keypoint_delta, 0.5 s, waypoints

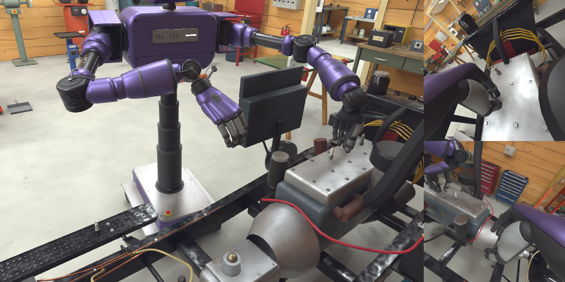R 122 657 1291, 24 95 19, 69 -3 -72, 66, tips 26 36 218, 37 128 220, 7 128 219, -22 129 212, -48 132 191. L 737 774 1441, 1 100 0, -45 1 -89, 15, tips 26 -61 218, 37 -100 219, 7 -104 220, -22 -97 213, -48 -100 191. Camera 1677, 2 47 88, 100 -5 0

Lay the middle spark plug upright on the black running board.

R500500500497500503503500496t500499500i500499500m500500500l500500500 L498501499468500512522501487t500506500i500492501m500495500r500487500l500489500
